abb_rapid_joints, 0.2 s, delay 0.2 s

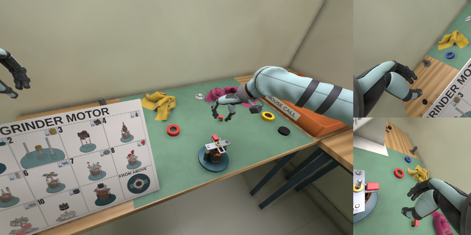R joints 76 73 -61 97 115 -64 7, 563 -225 128, -2 -1 -100, 66 75 -2, 27, tips 13 20 104, 21 59 105, 5 59 105. L joints 127 97 -89 116 118 -93 82, 483 307 327, 0 0 -100, -99 -12 0, 23, tips 13 -22 104, 20 -57 105, 5 -57 106. Torso joints 202. Base. Camera 174 -9 507, 72 -8 -69, -10 -100 2
T_ROB_R: MoveAbsJ [76.3,73.2,-61.0,97.3,114.6,-63.6,7.5], vmax, fine, tool0;
T_ROB_R: g_MoveTo 27.2;
T_ROB_R: Set_thumb [12.6,19.5,103.9];
T_ROB_R: Set_index [20.5,59.2,105.0];
T_ROB_R: Set_middle [5.0,59.4,104.8];
T_ROB_L: MoveAbsJ [126.8,96.5,-89.1,116.2,117.9,-93.1,82.2], vmax, fine, tool0;
T_ROB_L: g_MoveTo 22.7;
T_ROB_L: Set_thumb [12.8,-21.7,104.1];
T_ROB_L: Set_index [20.1,-57.0,105.1];
T_ROB_L: Set_middle [4.9,-57.0,105.6];
Set_torso [202.0];
Set_base [0.0,0.0,0.0];

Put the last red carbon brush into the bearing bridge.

T_ROB_R: MoveAbsJ [77.4,72.9,-64.6,97.2,100.6,-59.9,27.8], vmax, fine, tool0;
T_ROB_R: g_MoveTo 27.4;
T_ROB_R: Set_thumb [12.7,19.3,104.0];
T_ROB_R: Set_index [20.5,59.3,105.0];
T_ROB_R: Set_middle [5.0,59.5,104.7];
T_ROB_L: g_MoveTo 22.6;
T_ROB_L: Set_index [20.0,-56.9,105.0];
T_ROB_L: Set_middle [4.9,-57.1,105.5];
Set_base [0.0,-0.1,0.0];
